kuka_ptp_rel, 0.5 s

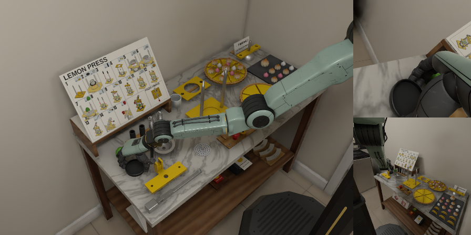R joints -53 40 43 -16 -49 26, 554 579 19, 0 0 -100, 84 54 0, 76, tips 20 10 149, 31 105 150, 8 105 150, -13 49 71. Torso joints 677. Base. Camera -173 969 1116, 54 -46 -71, -66 -75 -1

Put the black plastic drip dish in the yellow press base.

PTP_REL {A1 0.02, A2 -1.72, A3 9.46, A4 1.52, A5 -7.46, A6 -2.51}
GRIP(61.3)
SET_ring({ring_x 0.0, ring_y 1.7, ring_z -3.8})
